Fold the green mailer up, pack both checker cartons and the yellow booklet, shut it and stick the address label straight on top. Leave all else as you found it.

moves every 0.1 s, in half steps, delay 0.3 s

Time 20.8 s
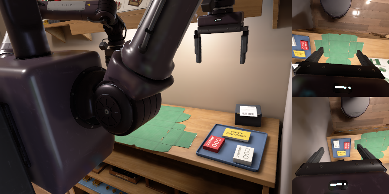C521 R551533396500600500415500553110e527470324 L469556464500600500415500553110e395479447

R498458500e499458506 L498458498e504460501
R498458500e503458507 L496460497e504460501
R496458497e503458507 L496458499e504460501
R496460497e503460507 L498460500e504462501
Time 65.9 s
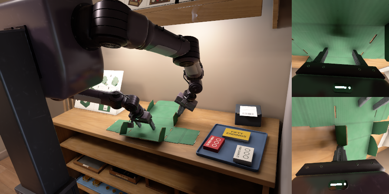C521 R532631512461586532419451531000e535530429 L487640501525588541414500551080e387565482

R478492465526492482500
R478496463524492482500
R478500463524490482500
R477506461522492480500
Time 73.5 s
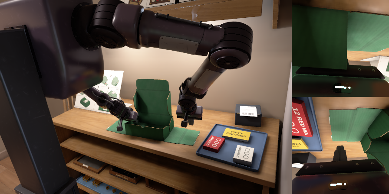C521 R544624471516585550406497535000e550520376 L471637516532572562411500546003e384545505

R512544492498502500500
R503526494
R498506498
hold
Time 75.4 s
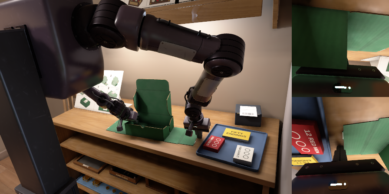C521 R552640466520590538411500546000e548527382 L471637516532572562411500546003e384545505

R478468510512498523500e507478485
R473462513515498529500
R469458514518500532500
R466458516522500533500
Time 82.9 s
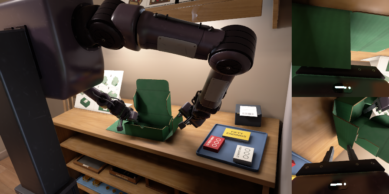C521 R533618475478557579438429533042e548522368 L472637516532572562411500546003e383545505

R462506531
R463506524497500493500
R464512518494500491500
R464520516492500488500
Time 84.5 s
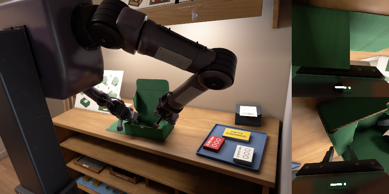C521 R515627489509572569417467545042e545536384 L471637516531572562411500545003e384545505

R499526496482498468500
R503520494483500470500
R505516495484500475500
R505510497489500482500
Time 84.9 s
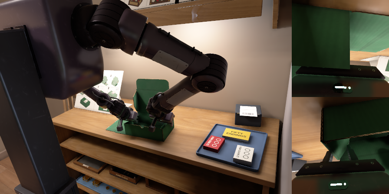C521 R515632490527576559412495547042e542541392 L471637516531572562411500545003e384545505

R500506498
hold
hold
R503502496500500500490
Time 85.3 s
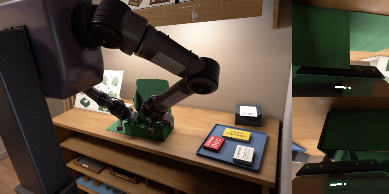C521 R516634489540576552413514547043e539544399 L471637516531572562411500545003e384545505

R507502493500500500490
R512502492500500500490
R512500492500500500460
R509498494502500500500
R500500498503500505500
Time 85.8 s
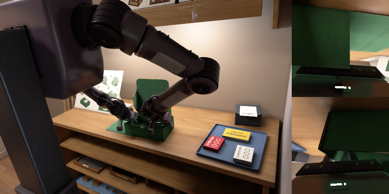C521 R516635488539576552413514547040e539544399 L471637516532572562411500546003e384545505

R500500500503500505500
R502502498501502504500
R507502497502502502500e504494499
R509502496502502502500
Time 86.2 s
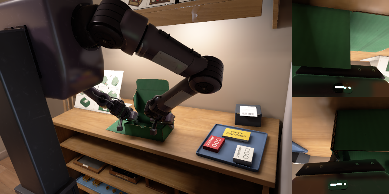C521 R519634487537576554412510546012e541542396 L471637516532572562411500546003e384545505

R511500494500502502500 L497508495
R511500494500502500500
hold
hold
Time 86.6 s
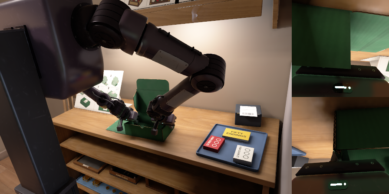C521 R519635487531577556411502546009e542541394 L472637516532572562411500545003e384545504

R500504500500500500508
R493508505
R491514506502500500500
R491518504
R491522504500500500508
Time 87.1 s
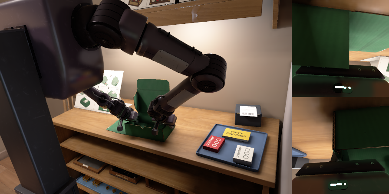C521 R519635487531577556412501547008e542541393 L472637515532572562411500546003e384545505

R489522504
R491520504
R491520504
hold
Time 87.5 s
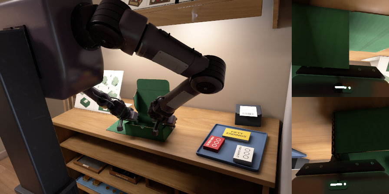C521 R519636487531577556412501547009e541542394 L472637515532572562411500546003e384545505

R491518504
hold
hold
R491518504502500498490 L496508499504500499511
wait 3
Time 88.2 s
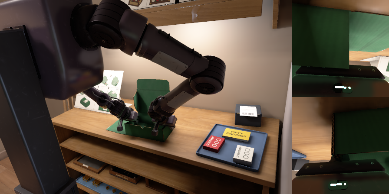C521 R519636487530577556412500547009e541542394 L472637515532572562411500546003e384545504

hold
hold
L491498492
R494516501 L484478479
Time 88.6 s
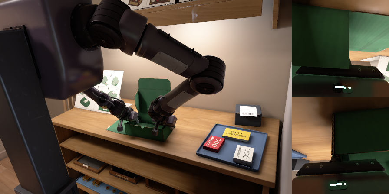C521 R519636487530578556412500547009e541542394 L472637515532572562411500546014e384546504

L480454466
L479438459
L469446472495500503500
L453464499484500507500
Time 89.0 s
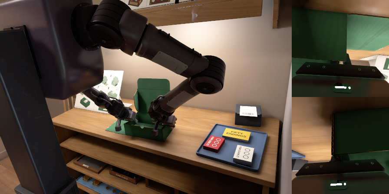C521 R518636487529578556411500546009e541542394 L469634512532571562411500546014e382545505

L440480525478502510500e399508477
L433490540473502513500e412508471
L434494547473500515500e433514465
R499516496 L439496543475500514500e453514469
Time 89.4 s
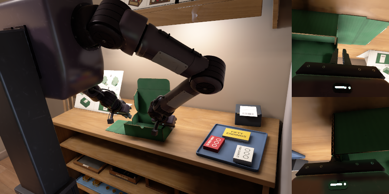C521 R518636487529578556412500547009e541542394 L461624509530577557411500546014e371543506

L444500536479500512500
L445510532488500508500
L443522530
L437532533
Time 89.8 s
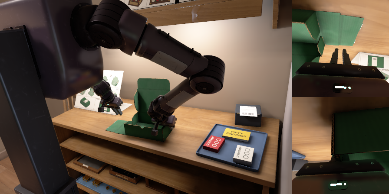C521 R518636487529578556412500547009e541542394 L447622519522589540412500547014e355544499

L439538531
L460546519
L484542507
L496524501
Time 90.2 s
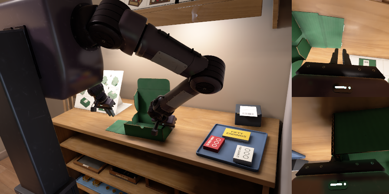C521 R518636487529578556412500547009e541542394 L434628526519591537412500547014e347540498

L500506500
hold
hold
hold
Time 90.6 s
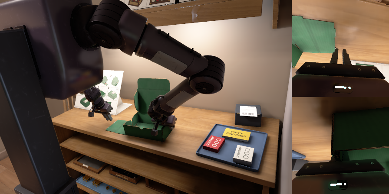C521 R518636487529578556412500547009e541542394 L431635528520591537412500547014e344540497

hold
L502498498
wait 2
L500516498
L498532498
L499530496
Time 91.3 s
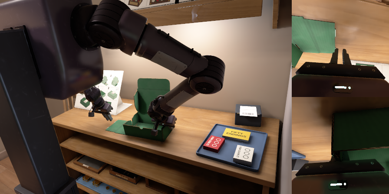C521 R518636487530578555412500547009e541542394 L431635528520591537412500547014e344540497

L505520493
L512512490e515506505
L516504489498500498500
L519496487495500493500
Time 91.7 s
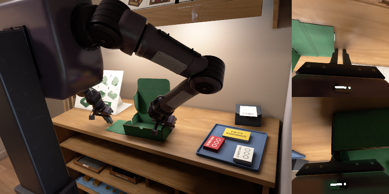C521 R518636487530578555412500547009e541542394 L431640528520591537412500547014e346542496

L518484489490500486500
L521470488488502475500
L523462484486502469500
L526460482484502466500
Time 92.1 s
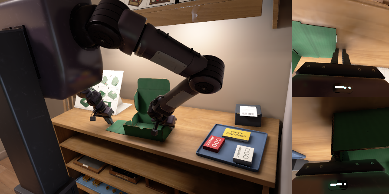C521 R518636487530578555412500547009e541542394 L432640527520591537411501546011e347542496

L528460481482502464500
L530462479485500463500
L530464481487498461500
L528466481489498461500
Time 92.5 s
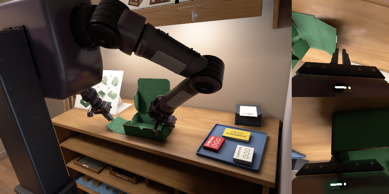C521 R518636487530578555412500547009e541542394 L434633526537588529413522545012e340537495

L526468482491496464500
L523474484492496468500
L521478488495496475500
L511486496499498486500
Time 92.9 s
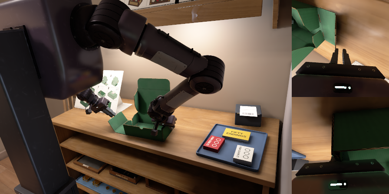C521 R518636487530578555412500547009e541542394 L439625523560577522423549540013e334534492

hold
L500500500
hold
L498500500
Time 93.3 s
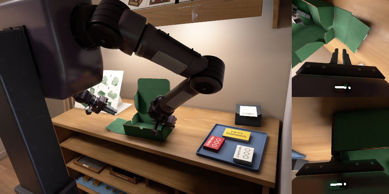C521 R518636487530578555412500547009e541542394 L443621520573566520432564536014e332534490

L491506504502500509500
L482512511505502519500
L473518515507504528500
L466522518510504532500
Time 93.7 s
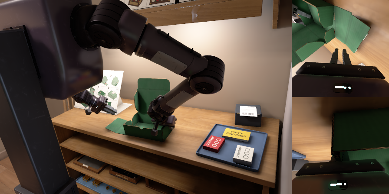C521 R518636487530578555412500547009e541542394 L443621521572566521432563536014e331534490

L466522518510504534500
L466522518510504534500e517498517
L466522520510502534500
L470526517508502532500
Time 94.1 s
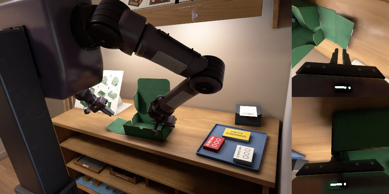C521 R518636487530578555412500547009e541542394 L436626524557578524421545542014e332533492

L484534507508502524500
L498538500507500518500
L507540495506500513500
L511538494506500511500
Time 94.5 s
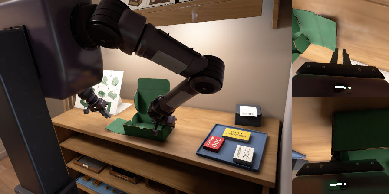C521 R518636487530578555412500547009e541542394 L429631529537588529414522546014e336533495

L514524490505500507500
L518506489
L518488489497500493500
L516474491492500486500
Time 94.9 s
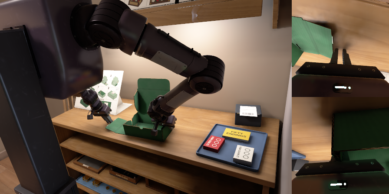C521 R518636487530578555412500547009e541542394 L431640528529590532412511547014e342540495

L518466489491500484500
L521466488489500482500
L521466488488500475500
L518466489489500470500
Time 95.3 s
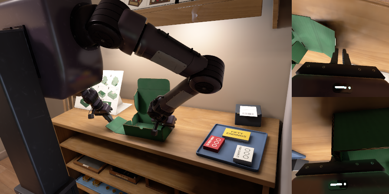C521 R518636487530578555412500547009e541542394 L434636526533589530413517546013e342540495

L518466489490500468500
L519468487490498468500
L523470488492496468500e483488493
L523472488494494468500e487492493
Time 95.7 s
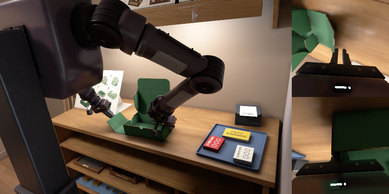C521 R518636487530578555412500547009e541542394 L438629524550583523418537544013e337536494

L520474490495496473500
L516480491496496479500
L507490495498498487500
L502496498
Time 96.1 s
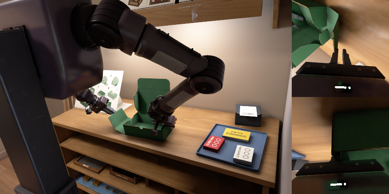C521 R518636487529578555412500547009e541542394 L442623522568570521428558538013e333534492

hold
hold
hold
L500500498500500500529
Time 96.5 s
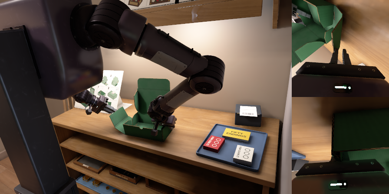C521 R518636487529578556412500547009e541542394 L444621521573565521432564536013e332534491

hold
hold
hold
hold
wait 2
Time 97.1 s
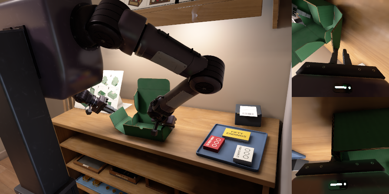C521 R518636487530578555412500547009e541542394 L443621521573565521432564536023e332534491

hold
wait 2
L511496496499498496500
L528490491500494488500
L543486486501490482500
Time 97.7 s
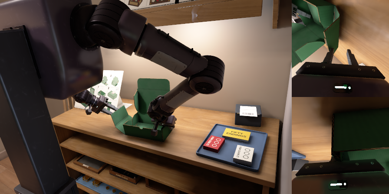C521 R518636487530578555412500547009e541542394 L443621521573565520432564536042e332534491

L552484483502488478500
L554490486502490480500
L555502490499492484500
L553506490498496487500
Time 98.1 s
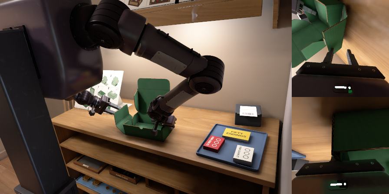C521 R518636487530578555412500547009e541542394 L450619519578557525438571533042e333537489

L547506487501498496500
L541508485503498505500
L536510484504500509500
R500514500504498499500 L530516483506500511500e529518506
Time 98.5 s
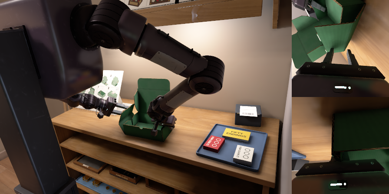C521 R518636487530578555412500548009e541542394 L460618516583548528445578530043e339546487

L525524486505500515500
L518526489508500520500
L510526492512500525500
L507522495513500529500
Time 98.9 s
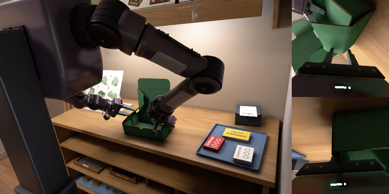C521 R518636487530578555412500548009e541542394 L469620513580551530441574533043e345550487

L505518495514500531500
L505516495516500534500
L505518495518500536500
L505520495518500536500
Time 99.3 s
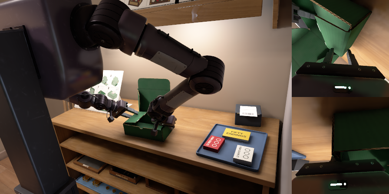C521 R518636487530578555412500548009e541542394 L471624511570562536429559538043e350553487

L505522495518502534500e549512511
L503528496516502534500e553510512
L503530496516500536500e555510508
L500528498516500536500
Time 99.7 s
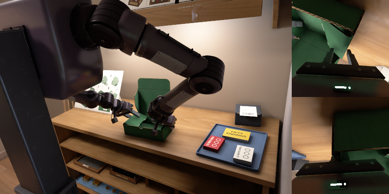C521 R518636487530578555412500548009e541542394 L472627511553572545417533544043e358557488

L498522502516502534500
L494520501514502531500
L493516503513500527500
R500514498 L493510503509500518500
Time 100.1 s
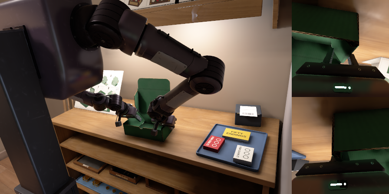C521 R518636487530578555412500547009e541542394 L473632511534576555412505547043e369558491

hold
L498504500502500502500
hold
hold
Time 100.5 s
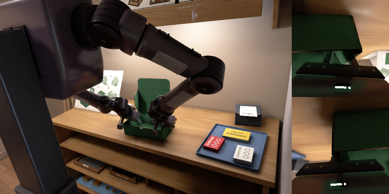C521 R518636487530578555412500547009e541542394 L472634511522576561413487547043e378558492

hold
L496500501500500500490
L491500504500500500490
L487500506500500500490
L487500506
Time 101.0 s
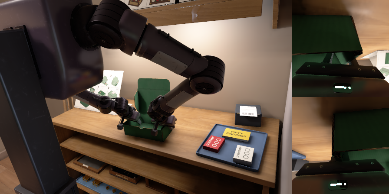C521 R518636487530578555412500547009e541542394 L472635511521576562413486547043e379558492

L489500506498498498465
L493500505497498495500
L493500505497500495500
L496502501497500495500
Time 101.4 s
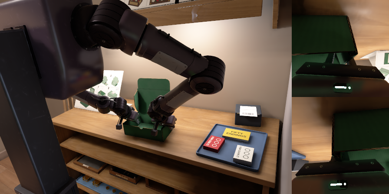C521 R518637487529578556412500547009e541542394 L470635512522576562413486547033e377558493

L493504505497498495500
L489502506499498496500
L488502508500498498500
L488502508500498500500
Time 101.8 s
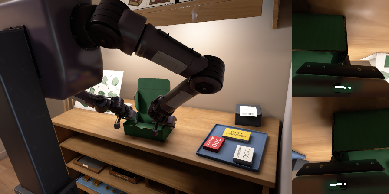C521 R518637487529578556412500547009e541542394 L469634512527576558413494548010e372558492

hold
hold
L498504502500500500508
L506510499498500498500
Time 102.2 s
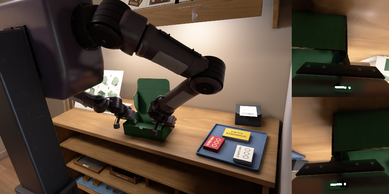C521 R518637487529578556412500547009e541542394 L469635512530577557412499548009e370558491

L509514498
L509518498
L507520497
L507522497500502500508
hold
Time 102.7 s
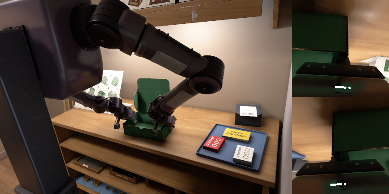C521 R518637487529578556412500547009e541542394 L469635513530576557412500547009e371559491

L507518497500502498500
L507518497
hold
hold
